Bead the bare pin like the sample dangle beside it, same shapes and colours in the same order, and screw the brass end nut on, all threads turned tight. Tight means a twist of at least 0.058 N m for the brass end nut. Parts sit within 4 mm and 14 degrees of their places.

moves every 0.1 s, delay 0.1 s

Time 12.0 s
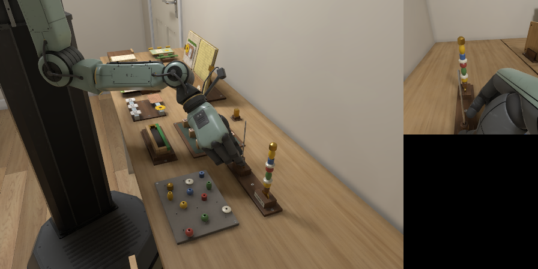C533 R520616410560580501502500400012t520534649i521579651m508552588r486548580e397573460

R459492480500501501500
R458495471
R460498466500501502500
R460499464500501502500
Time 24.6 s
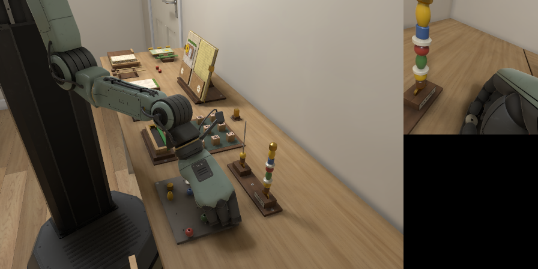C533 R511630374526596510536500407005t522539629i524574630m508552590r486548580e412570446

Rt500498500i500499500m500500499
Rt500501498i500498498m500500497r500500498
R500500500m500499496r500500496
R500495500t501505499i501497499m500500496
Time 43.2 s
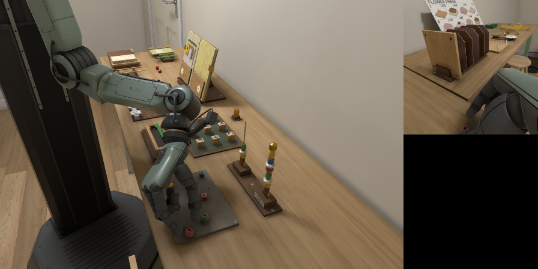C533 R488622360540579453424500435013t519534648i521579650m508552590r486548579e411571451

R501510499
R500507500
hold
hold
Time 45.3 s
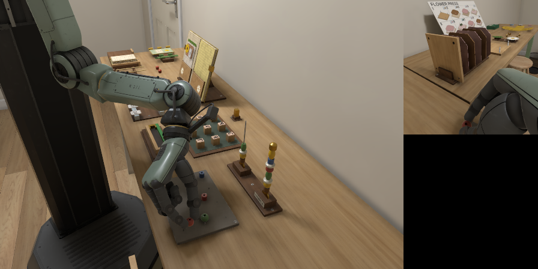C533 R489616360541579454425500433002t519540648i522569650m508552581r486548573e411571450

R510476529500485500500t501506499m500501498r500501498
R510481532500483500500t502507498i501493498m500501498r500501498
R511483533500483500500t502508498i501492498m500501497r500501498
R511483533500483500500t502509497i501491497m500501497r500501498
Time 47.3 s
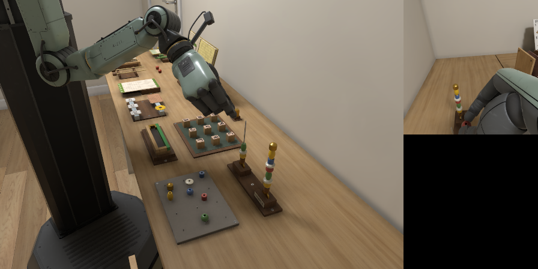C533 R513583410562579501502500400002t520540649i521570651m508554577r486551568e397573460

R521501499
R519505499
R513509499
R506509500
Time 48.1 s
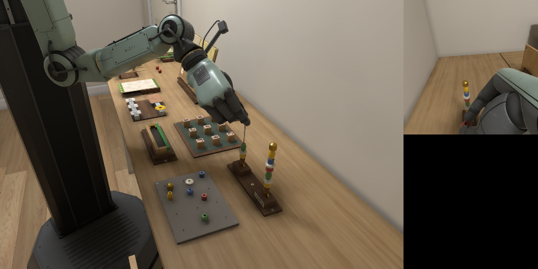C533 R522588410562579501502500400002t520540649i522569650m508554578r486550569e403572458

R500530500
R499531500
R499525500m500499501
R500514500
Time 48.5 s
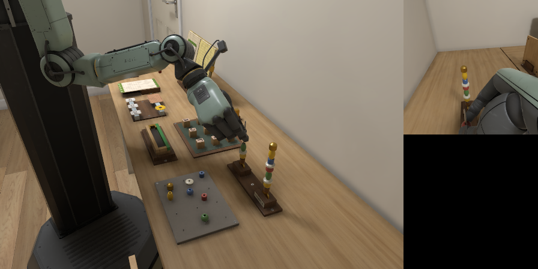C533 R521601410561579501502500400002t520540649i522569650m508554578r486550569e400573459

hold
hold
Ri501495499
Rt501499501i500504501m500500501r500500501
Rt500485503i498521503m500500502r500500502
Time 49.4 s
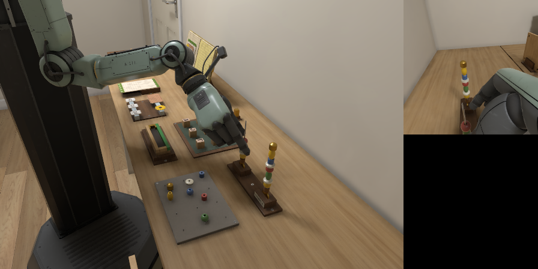C533 R522603410562579501502500400051t520510652i519608653m508553582r486549574e399573459

Rm500501504r500499503
hold
R498499500t500504501i500498501m500500501
R491496500t500508501i500494502
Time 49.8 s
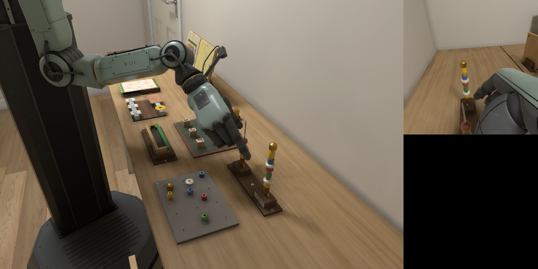C533 R522603410562579501502500400082t519488648i520625648m508553589r486548580e399573459

R483494499t500511501i500490502
R478493499500499501500t500511500i500490500
R477494498500497502500t500510500i500490500
R479499495499494505500t500510499i500491499
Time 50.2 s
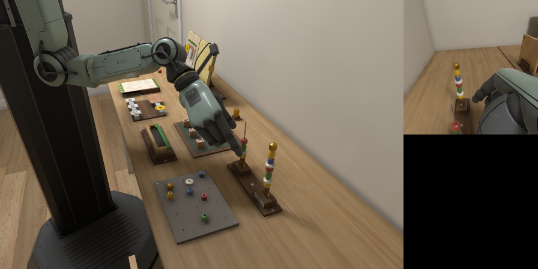C533 R515601410561579502502500400065t520499649i520614651m508552589r486548580e394573460

R482505491499491509500t500509499i500491500
R483509490499489511500t500510493i499490494
R484510490498488512500t501511486i500489489
R484511490497488512500t502510483i502490484
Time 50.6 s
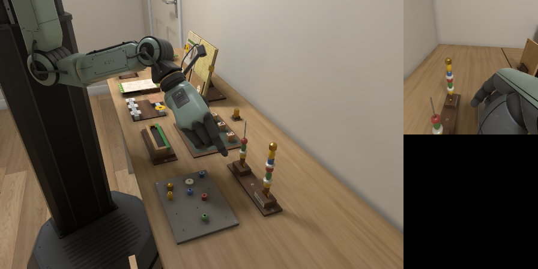C533 R506602407551586508515500401046t520512647i520602649m508552589r486548580e390573462

R484510490497488511500i502491486
R484511490496488511500t501506492i502491491
R485511490496488512500t500507497i501490497
R485511490495488512500t500509498i501491499
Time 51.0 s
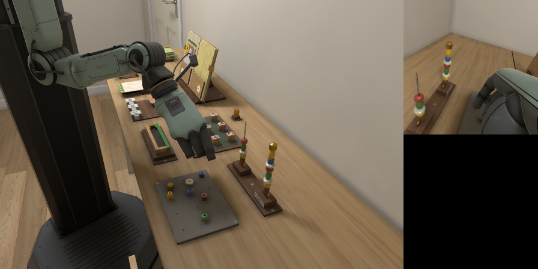C533 R498608403533594511533500406029t522522630i522588631m508552589r486548580e390573462

R484510491495488511500t501509500i501495500
R484511492495488510500t500506500i500497500
R485510492494489510500t500496500i500497499
R488508493495491508500t500496500i500499500
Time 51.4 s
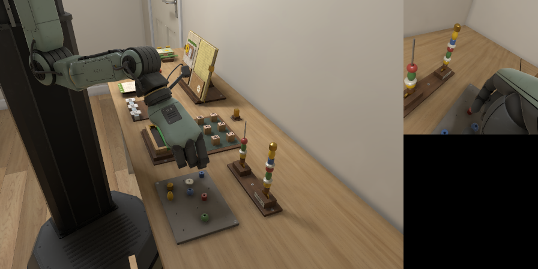C533 R490613398515598509551500414015t522532629i523580631m508552589r486548580e391573462

R492506496496494505500t500499500
R496503498498497503500t500504500
Rt500505500
Rt500502499i500497499m500500499r500500499
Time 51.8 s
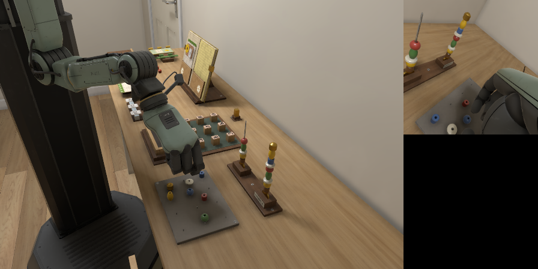C533 R486615396505600504559500419016t522531629i523579631m508552589r486548580e390573462

Rt500501500i500500499m500500501r500500501
R500502500i500501500m500500501r500500501
R502509501m500500501
R504517503
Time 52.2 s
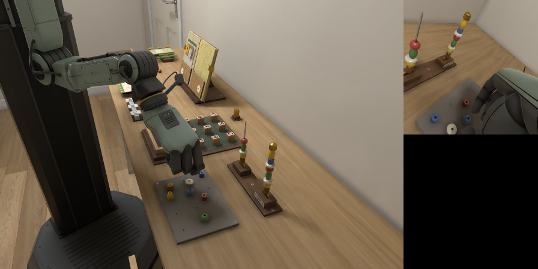C533 R486616396505600504559500419013t522533629i523579630m508552590r486548580e390573462

R505520503r500500499
R504521503
R503519502
R501516501
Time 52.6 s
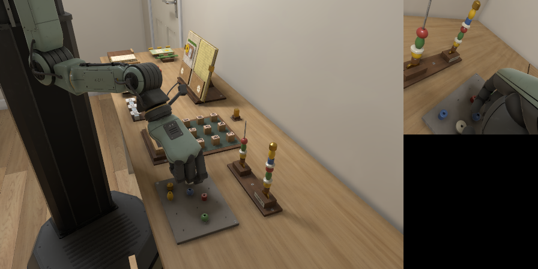C533 R488624397505600504559500419013t522533629i523580631m508552590r486548580e391573462

R500512500
R500509500
R500506500
hold
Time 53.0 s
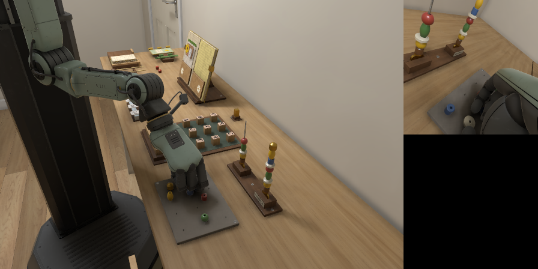C533 R488630398505600504559500419014t522533629i523580631m508552590r486548579e390573462

hold
Rt500502500i500498500
R500500501t500505500i500495500
hold
Ri500495500
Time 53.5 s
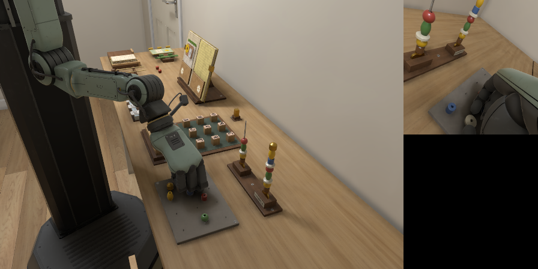C533 R488630398505600504559500419009t522536629i523576630m508552590r486548579e390573462

Ri500495500
Rt500501500i501495500
Rt500497500i500499500
Rt500500499i500499499m500500498r500500499
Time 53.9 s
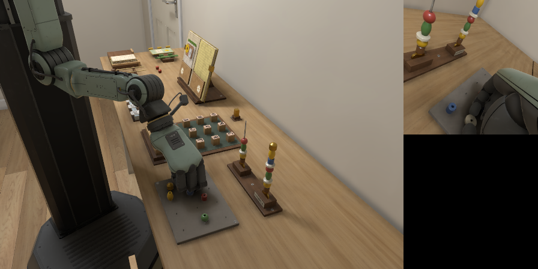C533 R488630398505600504559500419005t522538629i524572631m508552590r486548579e390573462

Rt500502498i500498498m500499496r500500497
Rt500502499i500499499r500500496
Ri500498500m500500496
Rt500501500m500500496r500500497
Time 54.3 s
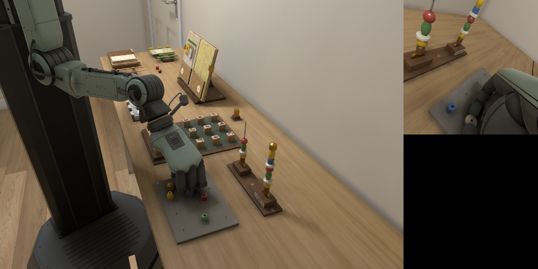C533 R488630398505600504559500419005t522537628i524572630m508551586r486548576e390573462

Rr500501497
Rt500502500i500498499m500501498
Ri500497499
Rm500501499
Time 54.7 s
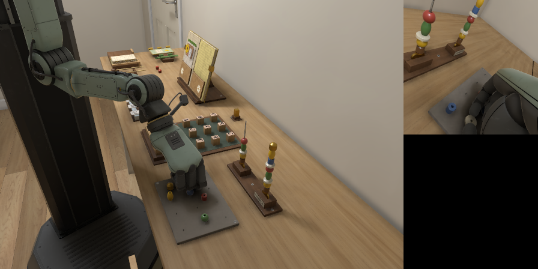C533 R488630398505600504559500419005t522538628i524571630m508552583r486549573e390573462

R500500500
R500495500
R500489500
R500483500t500503499
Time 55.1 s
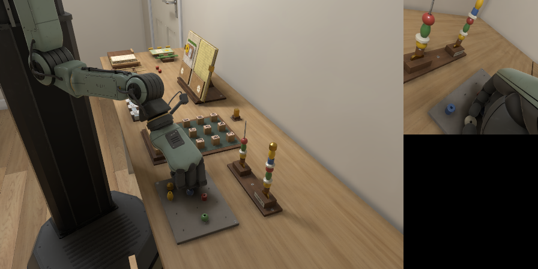C533 R488629398505600504559500419005t522538629i524570630m508553582r486549573e390573462

R501477501500501500500
R507471503502505501500
R513468506505510503500t501503499
R517470508507513505500t501504499i501497499m500500499r500501499
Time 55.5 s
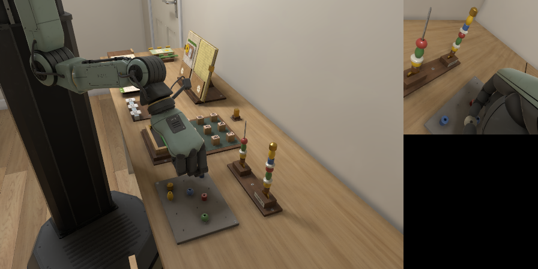C533 R490618399505600506554502416004t522538629i524570630m508553582r486549573e392573461

R519472509508514505500m500500498r500501498
R519474510509515504500t501505498i501496498m500500497r500501497
R518475510509515504500m500500497r500501497
R519474509508515503500t501506497i501495498m500501497r500501497
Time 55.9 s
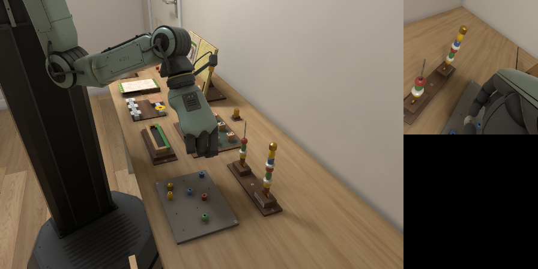C533 R498606403502598517534516407004t522538629i525570630m508553579r486550570e406572454

R521473509508514503500i500496498m500501497
R524472509509513502500
R527472508508512501500
R525477506505507501500
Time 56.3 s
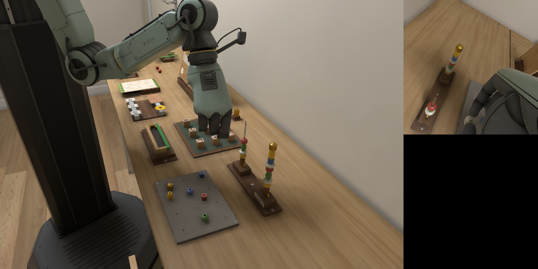C533 R508593408504596529513528405004t522538629i524570630m508554576r486551568e422568449

R519484504502503501500
R510492502
R503497500t500505498i500497499r500500499
Rt500503499i500498500m500500501r499500500
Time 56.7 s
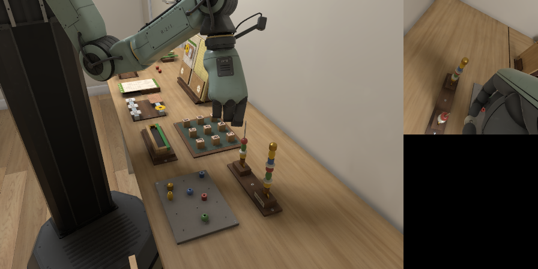C533 R515588410504595531508531405004t522538629i524570630m508554576r486551568e433563446

Rm500499503r500499502
R501500500m500499504r500499503
R508500501497500497500i500498499r501499504
R516500503494501494500m500500503
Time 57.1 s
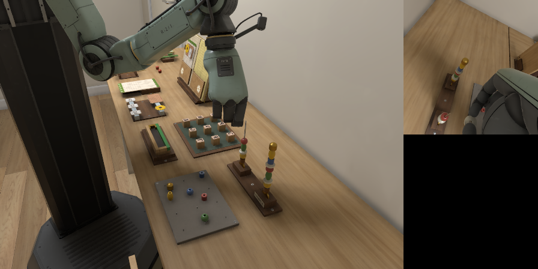C533 R515587409505595531508530405004t522538629i524570631m508553579r486550570e433563446

R518503504494502494500
R516506502495502494500
R510508501497501496500t501503498
R503508500
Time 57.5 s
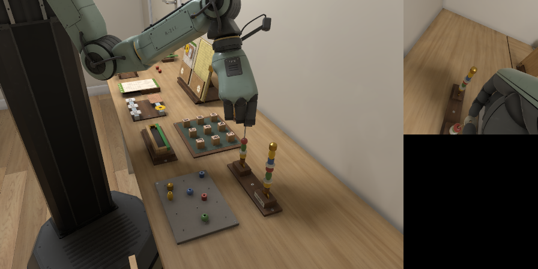C533 R523589410514596523509522403004t522538629i524570630m508553581r487550572e433564448

R500505500
R500504500
R500504500
R500503500
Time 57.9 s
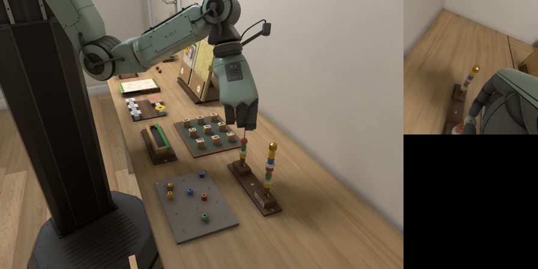C533 R523592410514596522508521403004t522538629i524570630m508553581r487550572e432564449

R500502500
hold
hold
hold
R499512500
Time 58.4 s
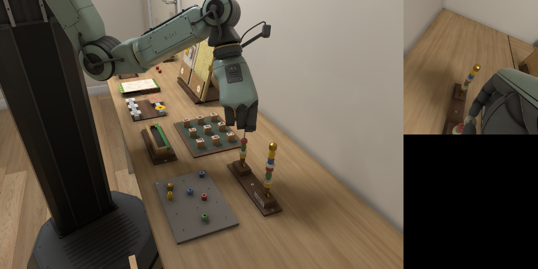C533 R523593410514596522508521403004t522538629i524570630m508553581r487550572e432564449

R499523500
R499526500
R500521500t500504498
R500512500
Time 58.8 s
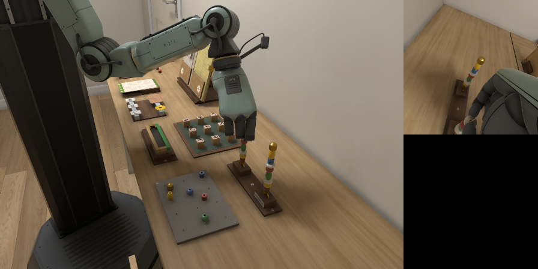C533 R523601410514596522508521403004t522538629i524570630m508553581r487550572e429565450

hold
hold
Rt501503499
Ri500499500
